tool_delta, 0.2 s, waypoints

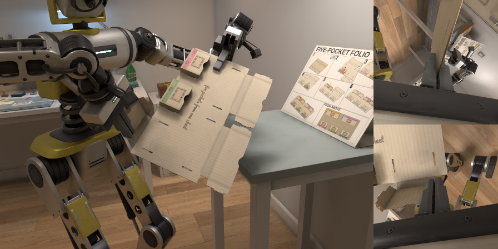R -145 225 631, 22 84 49, -39 54 -75, 1. L 80 134 868, -45 53 -72, 13 -76 -64, 1. Camera 1191, -2 33 95, 100 6 0

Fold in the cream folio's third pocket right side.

R500494500500500469499 L500500501500501500499
